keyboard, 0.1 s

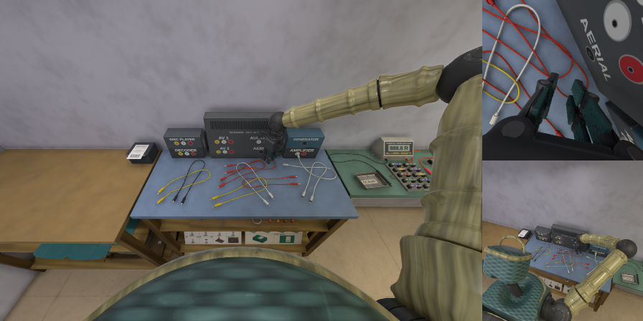R 145 605 609, -6 100 7, 71 0 70, 26. Base. Head 0 46. Camera 682, 0 72 70, 100 0 0

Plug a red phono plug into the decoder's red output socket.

> a26 f1 s1 q6
